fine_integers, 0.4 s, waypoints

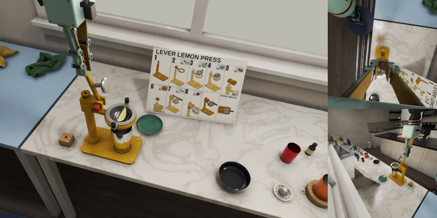R 450 -407 387, 0 -2 -100, 100 0 0, 20. Base. Camera -138 -768 879, 70 11 -71, 23 -97 8
45000,-40676,38734,22147,22103,-178,1971,0,0,0

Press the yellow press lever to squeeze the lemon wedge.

44924,-37894,37775,22228,22212,26,1540,2,3,0
